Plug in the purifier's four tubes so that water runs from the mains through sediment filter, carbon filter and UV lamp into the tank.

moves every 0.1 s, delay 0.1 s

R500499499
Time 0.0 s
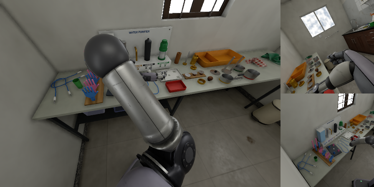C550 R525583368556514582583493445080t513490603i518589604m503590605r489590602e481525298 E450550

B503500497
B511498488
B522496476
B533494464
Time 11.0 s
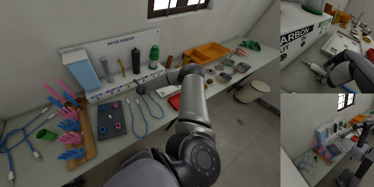C554 R511651375479589540589500546014t513521605i513557605m505537562r491534555e550563322 E471553

R499503500
hold
hold
Rt500504500i500496500
Rt500505500
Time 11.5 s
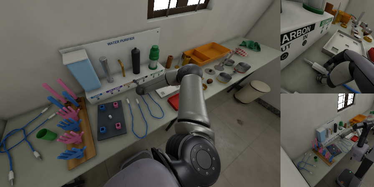C553 R510651376479589540588500547013t513521604i513558605m505537562r491534555e548564323 E471553

Ri500495500
Rt499506500i500495500
Rt499506500i500495500
Ri500494500
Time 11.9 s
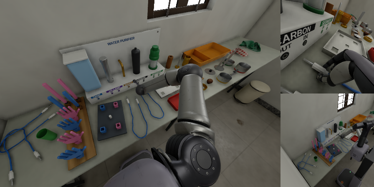C553 R510651376478589540588500547008t513524605i513553606m505537562r491534555e549564323 E471553

Rt499507499i501494500
Rt499504499i500498499
Rt500512496i502491496m500500499r500500499
Rt501520493i503484493m500500497r500500497
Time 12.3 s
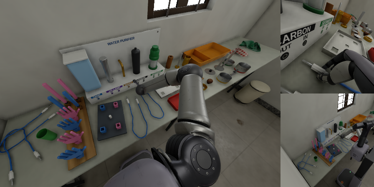C553 R510651376478589540588500547006t514525605i513549606m505537562r491534555e549564323 E471553

Rt502525490i504480491
R501496500m500500497
R502490499t501523491m500500497r500500498
R502479497r500500498
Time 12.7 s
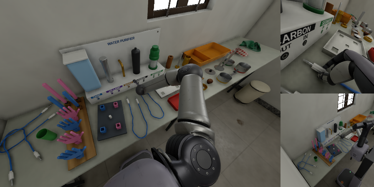C553 R510651376479589540589500547003t514527605i513549605m505537559r491534553e549563323 E471553

R503470495t501516495i503486495m500500497r500500498
R508464496t500511497i501491497r500500498e522486490
R516466499m500500498r500501498e529489487
R530475505499500499500m500500498r500501498e535495484
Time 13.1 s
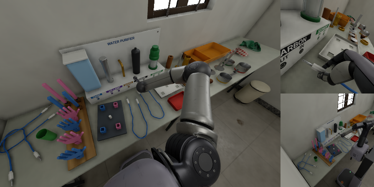C553 R512642375479589540589500547004t513527605i513549605m505537556r491534550e553559321 E471553

R543486512t501511497m500500498r500501498
R551494517498499499500
R553498521498499498500m500501498r500501498
R552499524498499498500
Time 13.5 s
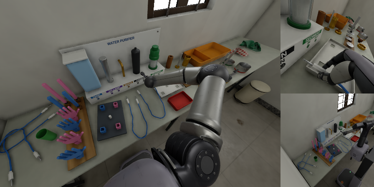C553 R526637379479590538588500547004t513527605i513549605m505537554r491535548e565558315 E471553

R550499527498499498500
R547501530
R542504531498500499500
R531509530499500499500
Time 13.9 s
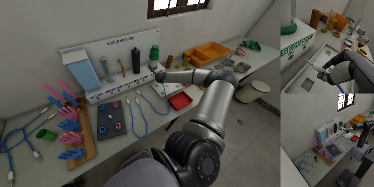C553 R543637389480591536588500548004t514527605i513549605m505538553r491536547e572561311 E471553

R519513528
R509514523
R503512517
R500507509t500512496i502489496
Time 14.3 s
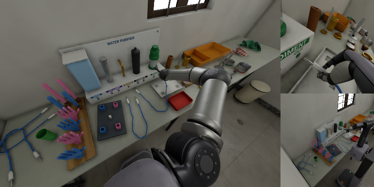C554 R550642398481592535588500548004t514527605i513549605m505538553r491536547e568562314 E471553

Rt500511497i502490497
hold
hold
R498500501500498500500
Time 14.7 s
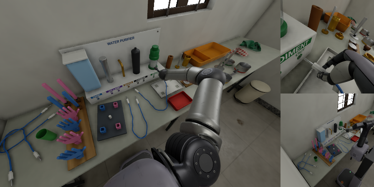C554 R550643399481592535588500548004t514527605i514549606m505538553r491536547e566563316 E471553

R497500503500496500500
R497499504
R496499504
R496499504
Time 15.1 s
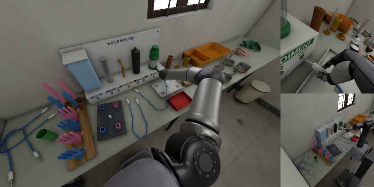C554 R549643401480592534586500551004t514527605i514549606m505538553r491536547e565563316 E471553

R496499505
R496499505
R497499504
hold
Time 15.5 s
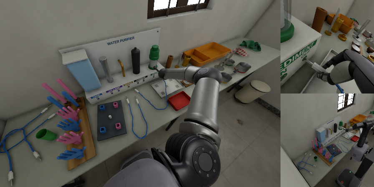C554 R548643402480592534586500551004t514527605i514549606m505538553r491536547e563563317 E471553

R498498501
hold
hold
R500499499
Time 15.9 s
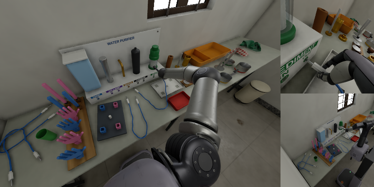C554 R547643403480592534586500551004t514527605i514549606m505538553r491536547e562563317 E471553

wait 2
R498499502
R496499504t500509497i501491496
R496501504501500501500i501491497
R497503503502501501500i501492497r500500501
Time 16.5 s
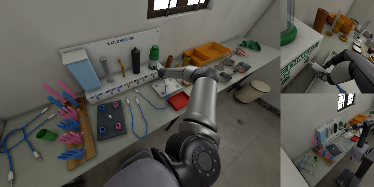C553 R547643404480592534586500551004t514527605i513549605m505538553r491536547e562563318 E471553

R497505502503501502500
R496506502504502502500t500511497i501490497
R496506502504502503500t501512496i502489496
R496506502504502502500t501513496i502488496r500500499
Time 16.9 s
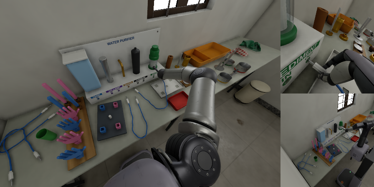C553 R546645405479590538587500549004t513527605i513549605m505538553r491536547e560565319 E471553

R497505502503501502500t502514496i502486495
Rt503515495i503485494
hold
R498499500t502511496
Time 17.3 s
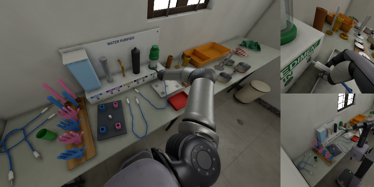C554 R546646405477588541588500548000t514533603i515542603m505538553r491536547e560565319 E471553

Rt500508498i500495498
Rt500509497i500493497
hold
Rt501507498i501494498
Rt501509497i501493497
Ri501492497
Rt503521490i504480489m500499501r500500501
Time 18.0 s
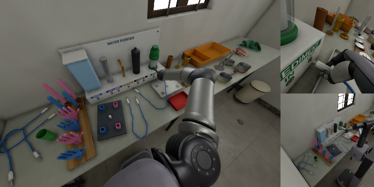C554 R546646405477588541588500548000t513534603i514543604m505538553r491536547e560565319 E471553

R498498499t506535476i508468474
R497498500t508540467i510464465
R495498503t509540467i510464466
R494498506m500500501
R493498508t510539468
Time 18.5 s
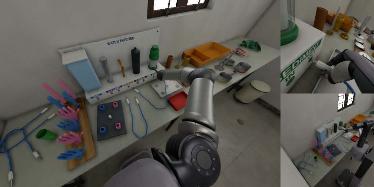C553 R545647406478589541588500548000t511537602i515541602m505539551r491536547e559565319 E471553

R491498511r500500499
R490498513
R489498515
R488498515
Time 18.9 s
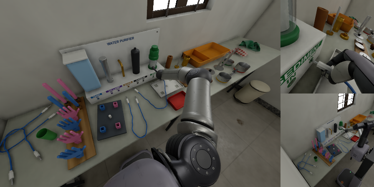C553 R544647408478589540588500548000t508537601i514542603m505539551r491536547e557566322 E471553

R488498516
R488498517i510463466
R488498518
R487498519
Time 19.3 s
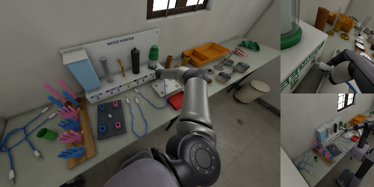C553 R543647410478589540588500547000t504539600i514543603m505539551r491536547e554567324 E471553

R486498520
R497503505499500500500
R497504505
Rt516536471
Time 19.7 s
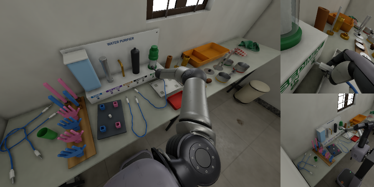C553 R544647410479589539589501546000t504539600i514542603m505539551r491536547e553568324 E471553

hold
hold
R496503507
R496503506
R496502505
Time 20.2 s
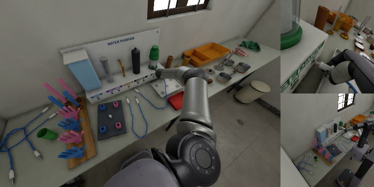C553 R545647409479590538589501546000t505540599i514542603m505539551r491536547e555567323 E471553

R497502504
R497502503
R498501502
R498501501
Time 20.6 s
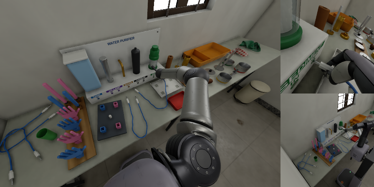C553 R545647408479590538589501546000t505540599i514542603m505539551r491536547e555567322 E471553

R498500501502500500500
R498500500
R499500499
hold
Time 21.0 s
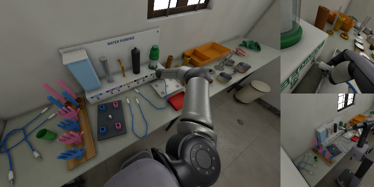C553 R545647407480590538589500546000t506540600i514542603m505539551r491536547e556566321 E471553

hold
Rt514535472m500499501
Rt512528481i508469476m500500502r500500502
Rt508507497i502490494m500498506r500499504
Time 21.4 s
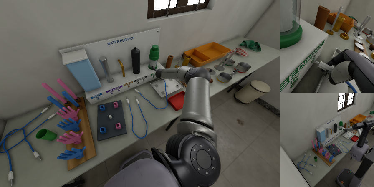C553 R545647407480590538589500547000t506540600i515542603m505539551r491536547e556566321 E471553

Rt506485504i499512502m500498508r500498508
Rt506480505i498517503
R498500500t507477505i498518502m499499508r500499507
Rt505481502i499511501r500500503
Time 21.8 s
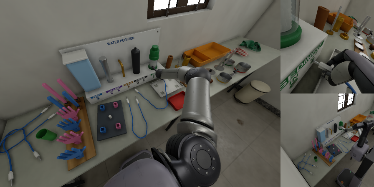C553 R545646407480590539589500547000t511531602i514551604m506537557r491534553e556566321 E471553

R499501500t504485501i499507500m500500502r500500501
Rt501493500m500500502
Rt498503500
Rt498507500i500502501
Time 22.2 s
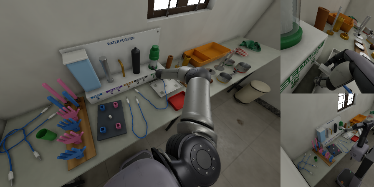C553 R544646407479590539589500546023t515513605i513560605m505537561r491534556e557566321 E471553

Rt498507500m500500501
hold
R502501498502499501500
R503500495504498502500t500517496i502483496m500500499r500500498
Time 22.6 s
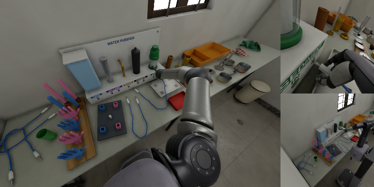C553 R544646407479589540589500546017t514519605i513560605m505536562r491534556e557566321 E471553

R505500492t502530489i504471489m500500497
R505499490t503530487i505470487r500500497
Rt499488503i498512503m500500502r500500501
R501497495501500500500t498484504i496516504
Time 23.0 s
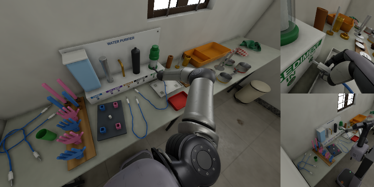C554 R545647405477588542588500548000t514533602i516546602m505537559r491534554e560565319 E471553

Rt498481504i496519504
Rt499491501i498508501
Rt500499499i500500499
Rt501503499i501496499
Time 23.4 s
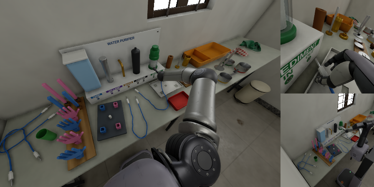C553 R546646404477587543588500548020t512516605i512563606m505536563r491534555e561565318 E471553

hold
Rt500502500
R500499498
hold
R501499498
hold
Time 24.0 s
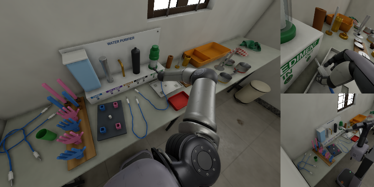C554 R546646404477588543588500548015t512520605i513559605m505536563r491534555e561565318 E471553

R500499499
hold
hold
hold
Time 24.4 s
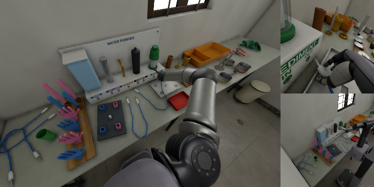C554 R546646404477587543588500548015t512520605i513559605m505536563r491534555e562565318 E471553

Rt500503500i500498500
Rt500505500i500496500
Rt500505500i500496500
Rt500505500i500496500
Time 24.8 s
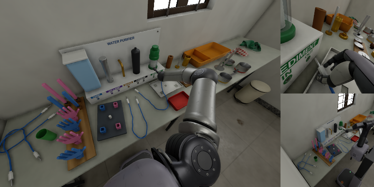C554 R546646404477588543588500548011t513523605i513557605m505536563r491534555e562565318 E471553

Rt500505500i500496500
Rt500505500i500499500
Rt501505498i501495498m500500499
Rt501510496i502489496m500500497r500500498
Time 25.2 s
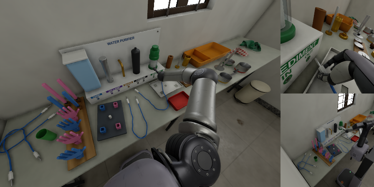C554 R546646404477588543588500548007t513526605i513555606m505536563r491534555e562565318 E471553

Rt502515494i503483494
Rt501515495i502485495m500500497r500500497
Rt501514495m500500497
Rr500500498
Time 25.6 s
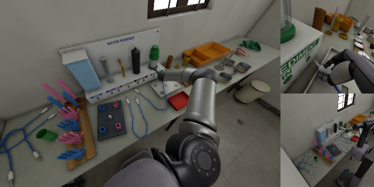C554 R546646404477588543588500548003t513528604i513552604m505536560r491534553e562565318 E471553

Rm500500497r500500498
R499499500t502514495r500500498
hold
Rm500500497r500501498
R499499500
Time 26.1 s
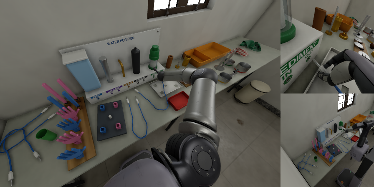C554 R546646404477588543588500548003t512528604i513552604m505537556r491534550e561565318 E471553

hold
Rm500501498r500501498
hold
hold
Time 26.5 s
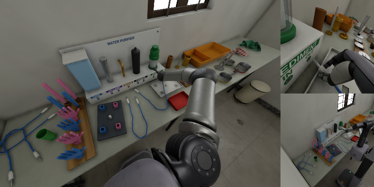C554 R546646404477588543588500548003t512528604i513552604m506537553r491535549e561565318 E471553

hold
Rt503519493i503481493m500500501
R499500500t506533482i507468482
R498499501t508543468i510459468
R497498501t508543467
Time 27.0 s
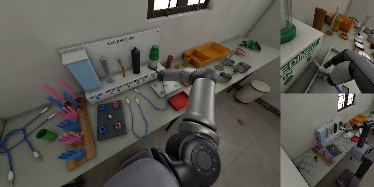C554 R546646404477588543588500548003t513529604i513551604m506537553r491536547e561565318 E471553

R497497502t508543467i511458466
R499497503t508541469i511457465m500500499
R499498505t508537473i512454463
R499500505t507533476i512451461
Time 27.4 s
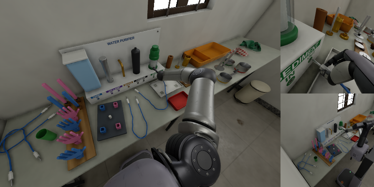C554 R546646405477588543588500548000t513537601i513557605m506538553r491536547e560565319 E471553

R497501505
R495501505
R493499505
R492497505
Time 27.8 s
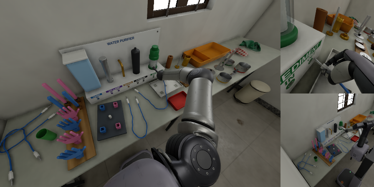C553 R545647407477588542588500547000t512539600i512559604m506537552r491536547e558566320 E471553

R493496506
R494496508t509530478i514449462
R494498510
R492500512
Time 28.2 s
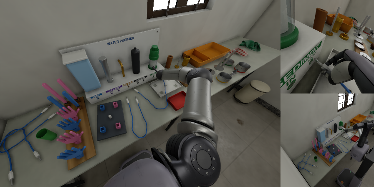C553 R545646408478588542588500547000t510539600i512560604m506537552r491536547e557566321 E471553

R490501512t508533473i512450465
R488500511
R489500509
R490498507
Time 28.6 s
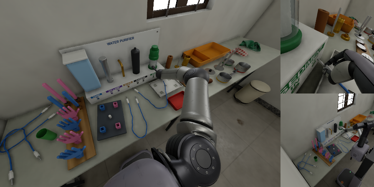C553 R544646410478588543588500547000t510541599i512561604m506537552r491536547e555567322 E471553

R491497509t509527477i513447464
R492497511
R491498512
R490499513
